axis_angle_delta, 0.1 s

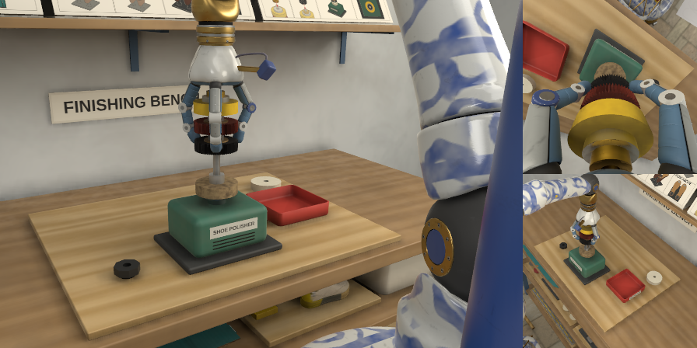R 550 33 208, 0 0 -100, -7 100 0, 63, tips 0 -39 146, 34 20 146, -35 21 146. Base. Camera -166 352 393, 83 -47 -30, -49 -87 2

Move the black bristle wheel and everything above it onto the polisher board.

position: 0.0 0.1 3.8; rotation: -0.18 0.97 -0.15 0.1; gripper: 4.8; thumb: 0.0 2.2 -0.7; index: -2.8 -1.6 -1.1; middle: 2.8 -1.7 -1.1
base: 0.0 0.0 0.0
